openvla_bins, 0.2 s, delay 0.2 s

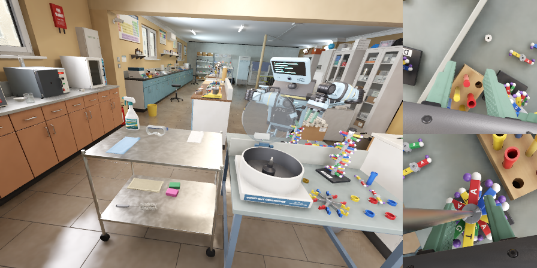R 768 -65 1337, 46 87 17, -36 36 -86, 36. L 704 -94 1099, -31 89 33, -25 -41 88, 36. Base. Camera 618, 6 -92 -40

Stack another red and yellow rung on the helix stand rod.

118 111 125 128 133 129 84 128 128 128 128 128 128 83 128 128 128
